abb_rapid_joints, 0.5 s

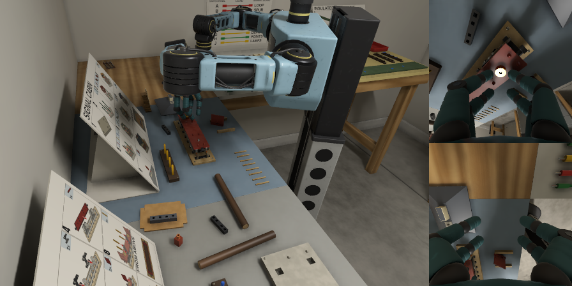R joints 79 58 -78 130 -93 95 44, 364 -178 100, 0 0 -100, -89 -46 0, 57, tips 19 -37 119, 19 36 119, -19 36 119, -19 -36 119. L joints 94 25 -100 105 -77 88 -34, 370 57 71, -22 9 -97, -37 -93 0, 22, tips 19 20 131, 19 -19 131, -19 -19 131, -19 19 131. Torso joints 683. Base. Camera 192 947 588, 8 -81 -58, -99 -13 4
T_ROB_R: MoveAbsJ [78.8,58.4,-78.3,130.2,-93.4,95.3,43.7], vmax, fine, tool0;
T_ROB_R: g_MoveTo 56.7;
T_ROB_R: Set_thumb [18.6,-36.7,118.9];
T_ROB_R: Set_index [18.6,36.2,119.1];
T_ROB_R: Set_middle [-18.6,36.2,119.2];
T_ROB_R: Set_ring [-18.6,-36.2,118.9];
T_ROB_L: MoveAbsJ [94.2,25.1,-100.4,104.6,-77.3,88.4,-34.0], vmax, fine, tool0;
T_ROB_L: g_MoveTo 22.4;
T_ROB_L: Set_thumb [18.9,19.5,130.6];
T_ROB_L: Set_index [18.6,-19.1,130.7];
T_ROB_L: Set_middle [-18.6,-19.0,130.9];
T_ROB_L: Set_ring [-18.6,19.2,131.1];
Set_torso [683.0];
Set_base [0.0,0.0,0.0];

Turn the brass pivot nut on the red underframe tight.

T_ROB_R: MoveAbsJ [79.0,58.3,-78.2,130.2,-93.1,95.5,43.7], vmax, fine, tool0;
T_ROB_R: g_MoveTo 56.6;
T_ROB_R: Set_thumb [18.6,-36.2,118.8];
T_ROB_R: Set_index [18.6,36.7,118.8];
T_ROB_R: Set_middle [-18.6,36.6,118.7];
T_ROB_R: Set_ring [-18.6,-36.5,118.7];
T_ROB_L: MoveAbsJ [96.3,33.5,-102.5,111.8,-77.1,71.7,35.7], vmax, fine, tool0;
T_ROB_L: g_MoveTo 22.6;
T_ROB_L: Set_thumb [18.9,19.6,130.6];
T_ROB_L: Set_index [18.6,-18.9,130.7];
T_ROB_L: Set_middle [-18.6,-18.9,131.0];
T_ROB_L: Set_ring [-18.6,18.8,130.4];
Set_torso [681.2];
Set_base [0.1,-0.1,0.0];
